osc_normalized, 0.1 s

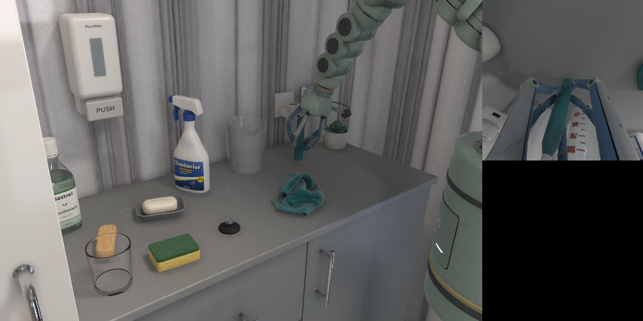R 474 -451 80, 30 -25 -92, 83 54 12, 23, tips 0 -14 191, 18 -6 191, 12 17 191, -11 15 191, -15 -5 191. Camera 354 778 535, 23 -89 -39, -97 -25 0

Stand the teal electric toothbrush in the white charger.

[-0.002, 0.000, 0.126, 0.000, 0.000, 0.000, 0.91, 0.000, 0.009, -0.001, -0.006, 0.003, 0.000, -0.009, -0.006, -0.002, 0.000, 0.000, 0.000, 0.009, 0.004, -0.003]
